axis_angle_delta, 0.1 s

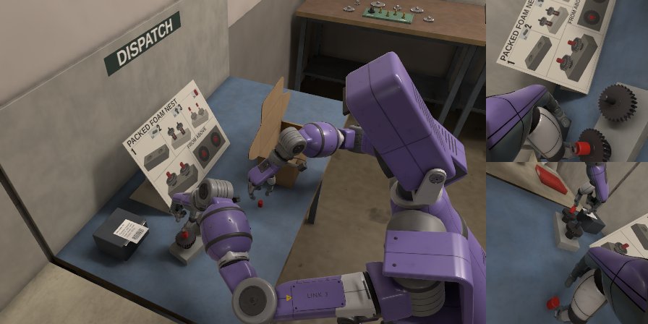R 480 -173 916, 3 -3 -100, 77 64 0, 20, tips 15 22 124, 15 71 125, 6 44 74, -10 41 66. L 653 57 967, 24 32 -92, -80 60 0, 15, tips 12 -26 124, 15 -69 126, 7 -43 74, -10 -40 66. Base. Camera 254 659 1840, 24 -70 -67, -95 -33 0

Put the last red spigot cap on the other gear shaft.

right position: 0.0 0.0 -2.1; gripper: 2.0; thumb: 0.0 0.1 0.0; index: -0.1 0.0 0.0; middle: 0.0 0.0 0.1; ring: 0.0 0.0 0.0
left position: 0.1 0.2 -1.0; rotation: -0.90 0.36 0.25 0.4; gripper: 1.6; thumb: 1.0 0.0 0.1; index: 0.0 0.0 0.0; middle: 0.0 0.0 0.0; ring: 0.0 0.0 0.0
base: 0.0 0.0 0.0
